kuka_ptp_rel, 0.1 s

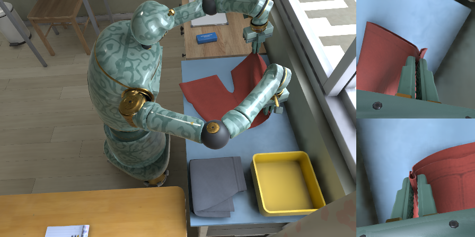R joints 124 31 -89 78 132 -114 -21, 669 -179 867, 11 3 -99, -96 -27 -11, 8. L joints 123 18 -74 73 141 -139 31, 650 109 934, 11 2 -99, 97 21 12, 4. Torso joints 100. Base. Camera 370 -754 1695, -6 55 -83, 100 2 -6

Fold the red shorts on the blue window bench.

R: PTP_REL {A1 0.36, A2 0.45, A3 -0.06, A4 0.72, A5 0.41, A6 -0.23, A7 0.41}
R: GRIP(5.2)
L: PTP_REL {A1 1.21, A2 0.40, A3 -0.71, A4 1.53, A5 1.10, A6 0.14, A7 1.42}
L: GRIP(1.3)
